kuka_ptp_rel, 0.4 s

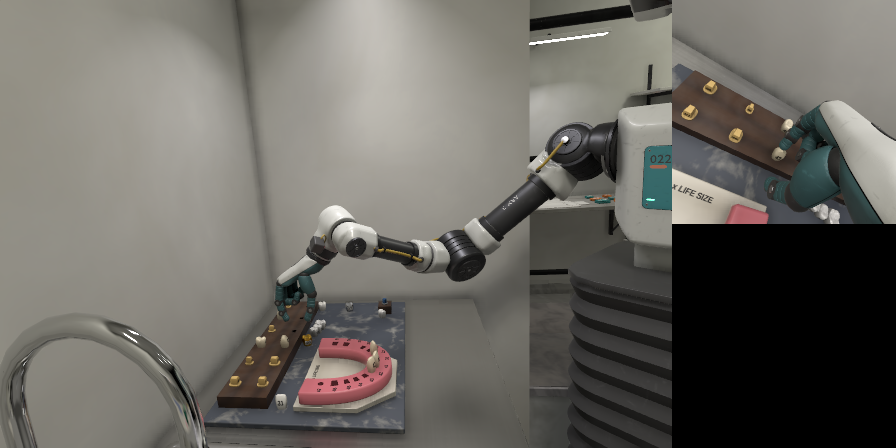R joints 28 36 83 13 -81 43, 537 -523 122, 8 8 -99, 68 -73 0, 21, tips 15 22 124, 15 72 126, 6 44 74, -10 40 66, -21 39 59. Torso joints 442. Base. Camera 907 237 486, -54 -82 -19, -82 56 -9

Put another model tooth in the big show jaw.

PTP_REL {A1 3.48, A2 1.31, A3 -13.43, A4 5.85, A5 11.16, A6 -7.31}
GRIP(20.7)
